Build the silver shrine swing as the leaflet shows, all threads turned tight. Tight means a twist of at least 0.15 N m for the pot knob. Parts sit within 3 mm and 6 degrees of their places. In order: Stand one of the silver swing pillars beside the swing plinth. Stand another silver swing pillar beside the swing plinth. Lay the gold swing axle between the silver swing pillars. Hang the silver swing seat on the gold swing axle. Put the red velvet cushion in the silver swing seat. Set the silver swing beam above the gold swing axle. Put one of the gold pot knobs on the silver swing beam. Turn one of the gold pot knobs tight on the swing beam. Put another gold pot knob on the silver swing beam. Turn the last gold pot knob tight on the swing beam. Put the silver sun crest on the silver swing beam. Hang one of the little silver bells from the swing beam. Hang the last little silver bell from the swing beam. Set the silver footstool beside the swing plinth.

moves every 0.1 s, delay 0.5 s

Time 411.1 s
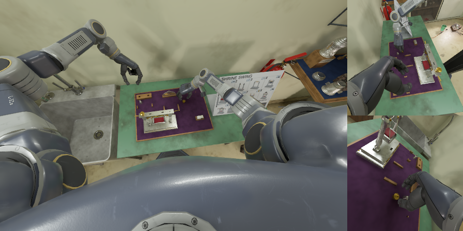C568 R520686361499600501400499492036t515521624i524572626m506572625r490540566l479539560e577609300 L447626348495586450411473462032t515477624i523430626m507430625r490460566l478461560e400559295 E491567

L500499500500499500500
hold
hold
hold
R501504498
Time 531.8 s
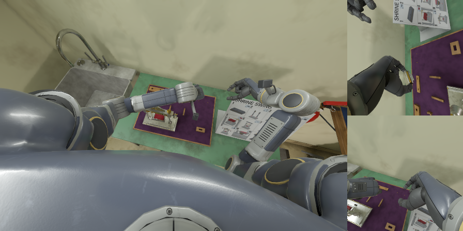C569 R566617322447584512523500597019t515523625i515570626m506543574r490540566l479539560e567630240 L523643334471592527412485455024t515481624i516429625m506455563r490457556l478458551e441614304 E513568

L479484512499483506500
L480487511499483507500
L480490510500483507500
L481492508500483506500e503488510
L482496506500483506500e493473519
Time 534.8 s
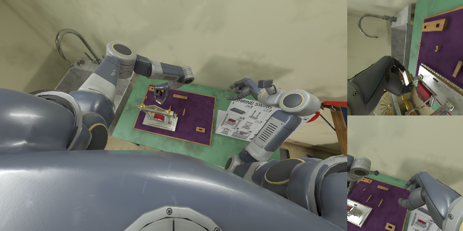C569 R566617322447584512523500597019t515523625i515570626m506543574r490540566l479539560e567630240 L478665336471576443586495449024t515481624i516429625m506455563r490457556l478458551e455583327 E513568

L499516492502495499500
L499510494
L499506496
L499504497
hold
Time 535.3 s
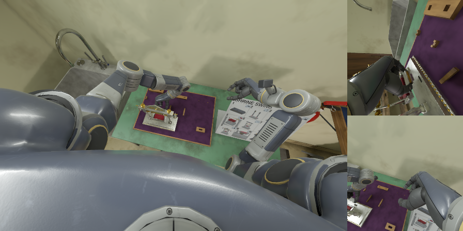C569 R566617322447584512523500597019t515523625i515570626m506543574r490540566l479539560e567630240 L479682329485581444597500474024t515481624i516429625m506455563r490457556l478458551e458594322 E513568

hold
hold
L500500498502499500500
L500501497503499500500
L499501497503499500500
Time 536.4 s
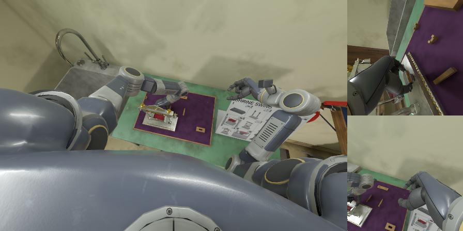C569 R566617322447584512523500597019t515523625i515570626m506543574r490540566l479539560e567630240 L479688326488584447598500478024t515481624i516429625m506455563r490457556l478458551e457596321 E513568

L499501499t502488498i501512498
L499503499t501491499i500508499
L499503499t501493499i500506499
L499503500t502495499i500505499m500500501r500500501l501501501
L499503500t503497500i501504500m500500503r500501502l501501502
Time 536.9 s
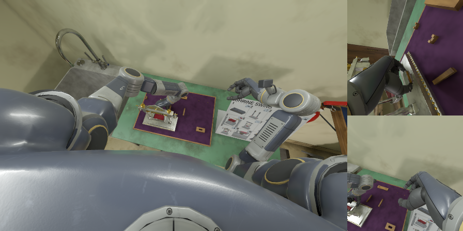C569 R566617322447584512523500597019t515523625i515570626m506543574r490540566l479539560e567630240 L479689326488585448598501479024t515481624i516429625m506455563r490457556l478458551e458596320 E513568

Li501503500m500501504r500501503l501501503
Lt504497500m500501504r500501503
Li501503500m500501503r500501503l500501503
Lt503497500i501502500m500500503r500501503
L500499499l500501502
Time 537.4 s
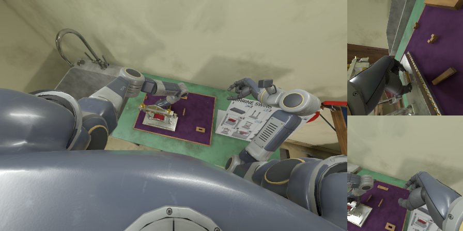C569 R566617322447584512523500597019t515523625i515570626m506543574r490540566l479539560e567630241 L479690327488585448598501479025t513481624i514428625m506455563r490457556l478459551e458597320 E513568

L500497499499501500500t500497500m500500502r500500502
Lm500500502l501500501
L499499499499500500500l501500501
L499499500498500501500r500500501
L499499499498500501500m500500501l500500501
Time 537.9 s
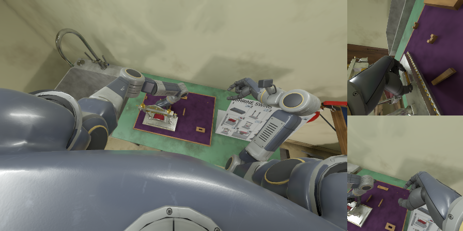C569 R566617322447584512523500597019t515523625i515570626m506543574r490540566l479539560e567630240 L479690326488585448598501479026t516483624i515427626m506456569r490459561l478460555e458597320 E513568

L500500499498500501500
hold
L499500500498500501500
hold
L499499499499501500500
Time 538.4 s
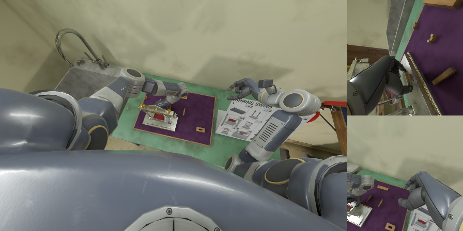C569 R566617322447584512523500597019t515523625i515570626m506543574r490540566l479539560e567630240 L479689326487583446598501478026t515483625i515427626m506456571r490459563l479460557e459597320 E513568

L499499499499501500500
hold
hold
hold
L499500499
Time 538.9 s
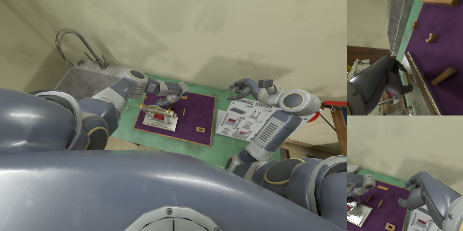C569 R566617322447584512523500597019t515523625i515570626m506543574r490540566l479539560e567630240 L479689326486581443598502478026t515483625i515427626m506457571r490459563l479460557e461598319 E513568

L499501498
L499502498
L499503499
hold
hold
hold
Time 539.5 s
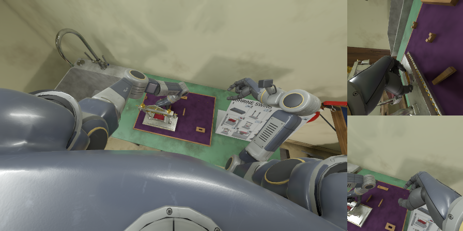C569 R566617322447584512523500597019t515523625i515570626m506543574r490540566l479539560e567630240 L479690326486581443597501477026t515483625i515427626m506457571r490459563l479460557e462598319 E513568

L499500499
L499502499
hold
L500501499
hold
hold
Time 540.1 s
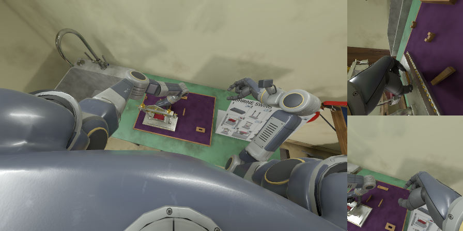C569 R566617322447584512523500597019t515523625i515570626m506543574r490540566l479539560e567630240 L479691326485581443597501477026t515483625i515427626m506457571r490459563l479460557e462599318 E513568

hold
Lt499499500i500501500
Lt500501500i500501500
L499499499t500502500i500498500
Lt500503500i500497500
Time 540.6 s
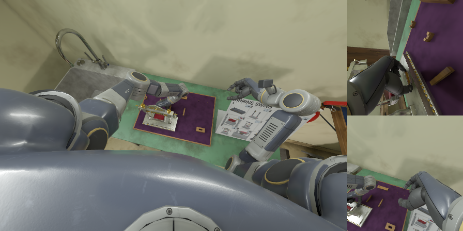C569 R566617322447584512523500597019t515523625i515570626m506543574r490540566l479539560e567630240 L479692326485581443597501478026t515483625i515427626m506457571r490459563l479460557e463599318 E513568

Lt500504500i500495500
Lt500505500i500492500m500500501r500500501l500500501
Lt500503500i500494500m500500502r500500502
Lm500500502l500500501
Lm500500502l500500501
Lr500501501
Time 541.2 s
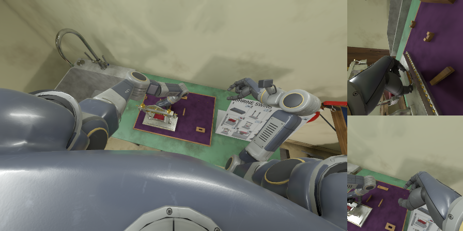C569 R566617322447584512523500597019t515523625i515570626m506543574r490540566l479539560e567630240 L479691326485581443597501477029t515485625i515424626m506456571r490459563l479460557e463599318 E513568

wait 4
L501493503
L501486508
L498479512500501499500e495486510
L494473515499502497500
L485467517498505494500
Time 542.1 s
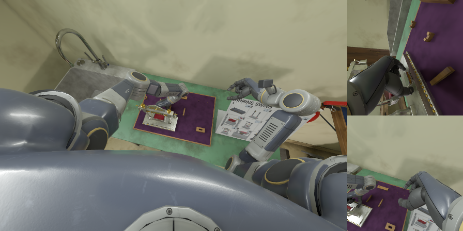C569 R566617322447584512523500597019t515523625i515570626m506543574r490540566l479539560e567630240 L479691326486581443597501477036t515489625i515418626m506457574r490460566l478460559e463599318 E513568

L476463516496508491500
L471461517496510489500e451469511
L470460517496510488500e453467507
L471460517496510489500e457469502
L472461517496510489500e461471498
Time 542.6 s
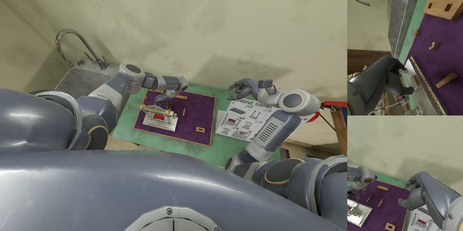C569 R566617322447584512522500597019t515523625i515570626m506543574r490540566l479539560e567630240 L476679334487580442596496473036t515489625i515418626m506457574r490460566l478460559e454591324 E513568

L474462516496509490500e466473495
L476465515496508491500e471476493
L480472512497507492500e479481494
L485479508498505494500
L490485505499504496500
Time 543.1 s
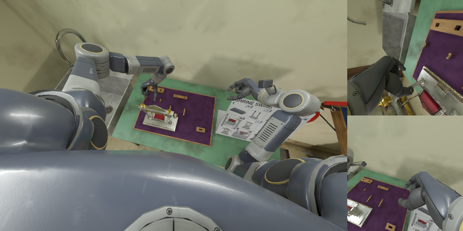C569 R566617322447584512523500597019t515523625i515570626m506543574r490540566l479539560e567630240 L461657343493578438586474457036t515489625i515418626m506457574r490460566l478460559e429573326 E513568

L494491503499502498500
L497494502499501499500
L498496501500501499500
hold
hold
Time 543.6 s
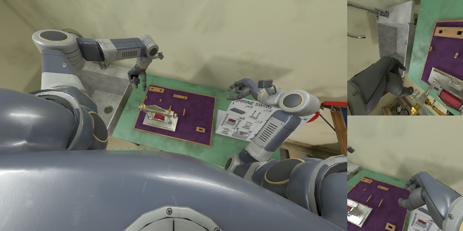C569 R566617322448584512522500597019t515523625i515570626m506543574r490540566l479539560e567630240 L451643350496576435576460449036t515489625i515418626m506457574r490460566l478460559e417564322 E513568

hold
hold
hold
L501499498
hold
L501499498
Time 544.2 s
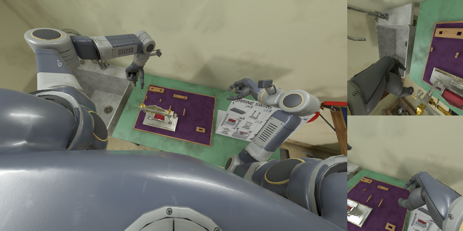C569 R566617322448584512523500597019t515523625i515570626m506543574r490540566l479539560e567630240 L450642351496576435575459448036t515489625i515418626m506457574r490460566l478460559e416563322 E513568

hold
hold
hold
hold
hold
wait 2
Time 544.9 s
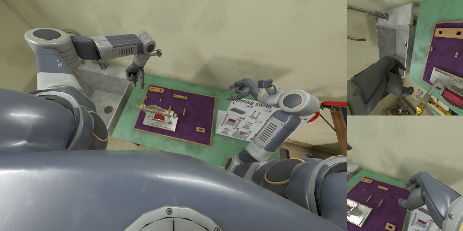C569 R566617322448584512523500597019t515523625i515570626m506543574r490540566l479539560e567630240 L450642350496576435575459448036t515489625i515418626m506457574r490460566l478460559e416563322 E513568

hold
hold
hold
hold
hold
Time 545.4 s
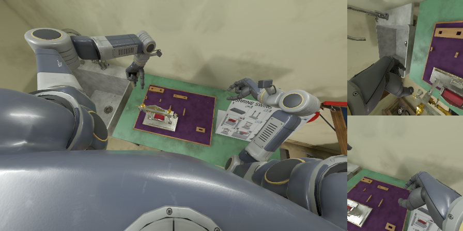C569 R566617322448584512523500597019t515523625i515570626m506543574r490540566l479539560e567630240 L450642350496576435575459448036t515489625i515418626m506457574r490460566l478460559e416563322 E513568

done
